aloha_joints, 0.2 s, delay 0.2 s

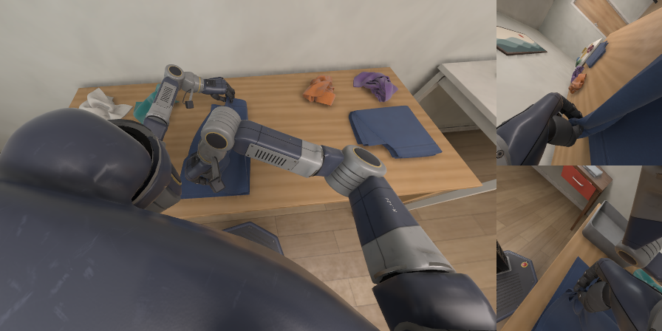R joints -27 69 -73 82 75 -79 -21, 199 229 934, 11 -17 -98, -56 81 -20, 0, tips 5 47 121, 17 55 125, 3 63 127, -13 54 123, -28 54 109. L joints 63 52 -51 54 96 -73 -92, 575 400 881, 39 -19 -90, -51 77 -38, 0, tips 11 -46 122, 20 -58 126, 4 -60 126, -13 -51 122, -28 -53 109. Torso joints 581. Base. Head 29 63. Camera 89 33 1421, 40 21 -89, 48 -88 0
[1.105, 0.899, -0.887, 0.934, 1.678, -1.274, -1.609, 0.00, 0.011, -0.046, 0.122, 0.020, -0.058, 0.126, 0.004, -0.060, 0.126, -0.013, -0.051, 0.122, -0.028, -0.053, 0.109, -0.477, 1.196, -1.270, 1.438, 1.307, -1.380, -0.365, 0.00, 0.005, 0.047, 0.121, 0.017, 0.055, 0.125, 0.003, 0.063, 0.127, -0.013, 0.054, 0.123, -0.028, 0.054, 0.109, 0.581, 0.000, 0.000, 0.000, 0.498, 1.100]

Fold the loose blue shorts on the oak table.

[1.102, 0.884, -0.842, 0.814, 1.739, -1.334, -1.793, 0.00, 0.020, -0.074, 0.106, 0.019, -0.036, 0.116, 0.005, -0.047, 0.120, -0.013, -0.051, 0.122, -0.028, -0.053, 0.109, -0.599, 1.168, -1.319, 1.309, 1.256, -1.300, -0.360, 0.00, 0.019, 0.074, 0.105, 0.020, 0.037, 0.116, 0.005, 0.048, 0.120, -0.013, 0.052, 0.122, -0.028, 0.055, 0.109, 0.580, 0.000, 0.000, 0.000, 0.498, 1.099]
